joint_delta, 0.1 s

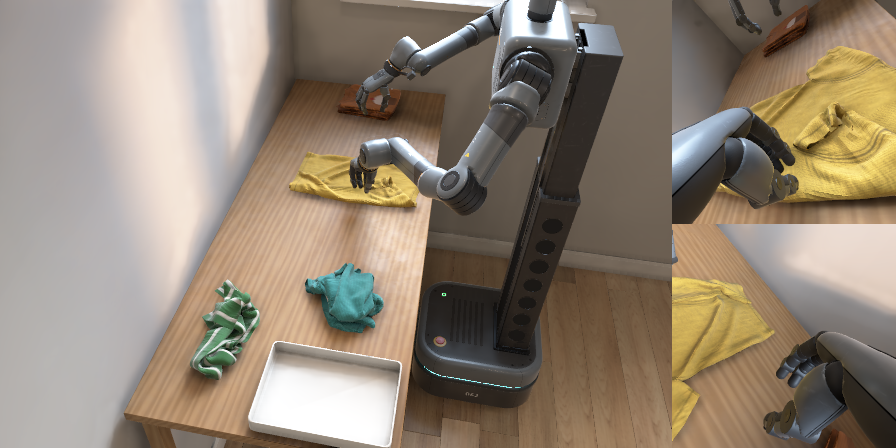R joints 4 66 -35 126 31 -49 37, 484 -231 142, -1 0 -100, 94 35 -1, 42, tips 17 17 124, 26 76 125, 6 76 125, -15 77 121. L joints 23 53 -60 113 48 -41 -4, 457 90 59, 0 1 -100, -45 89 1, 10, tips 17 -33 123, 25 -60 125, 6 -60 125, -14 -61 121. Torso joints 824. Base. Camera 264 1555 1208, 14 -73 -66, -98 -20 1

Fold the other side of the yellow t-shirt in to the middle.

R500500500499500500500499t500501500i500499500m500500500r500500500 L490497480500493509476501t500500500i500500500m500500500r500500500 B500500500
